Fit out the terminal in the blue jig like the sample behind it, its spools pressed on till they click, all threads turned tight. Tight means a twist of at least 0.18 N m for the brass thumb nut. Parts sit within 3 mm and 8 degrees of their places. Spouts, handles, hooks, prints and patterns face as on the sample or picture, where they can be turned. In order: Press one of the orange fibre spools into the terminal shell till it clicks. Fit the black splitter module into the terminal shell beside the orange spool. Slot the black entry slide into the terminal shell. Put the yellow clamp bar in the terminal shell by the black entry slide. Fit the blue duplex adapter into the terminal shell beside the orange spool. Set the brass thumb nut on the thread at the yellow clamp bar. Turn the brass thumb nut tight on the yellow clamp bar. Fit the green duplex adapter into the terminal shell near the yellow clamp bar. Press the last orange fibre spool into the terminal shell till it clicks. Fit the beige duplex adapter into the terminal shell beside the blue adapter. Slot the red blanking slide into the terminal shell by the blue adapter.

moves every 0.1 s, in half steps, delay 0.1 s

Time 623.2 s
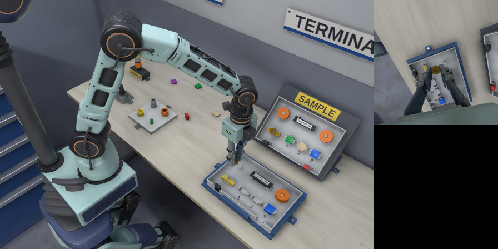C544 R539703418500600500575500566024e464589414

R483504464500464500500
R484510466498464500500
R487514472498468500500
R493520483500482500500
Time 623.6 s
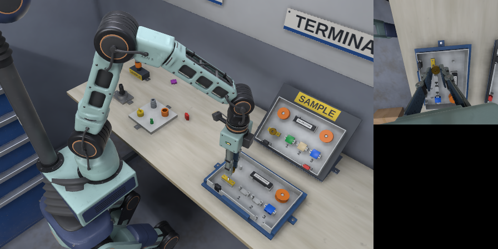C544 R536705410500600500555500584024e462588411

R497520492
R500514500
hold
hold
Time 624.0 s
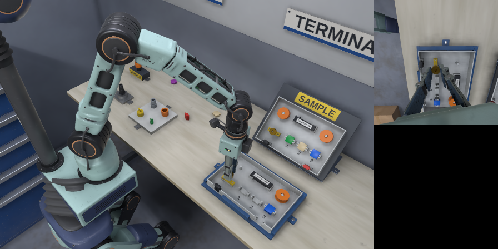C544 R535709409500600500550500587024e463588410

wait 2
R498500502
R496502503
R498504502
R500506500
R500506500
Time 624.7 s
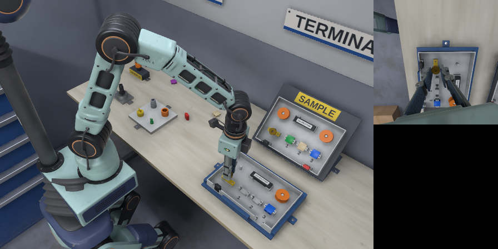C544 R535709409500600500550500586024e463588410

R498508500
R500508500
R500510500
R500510500
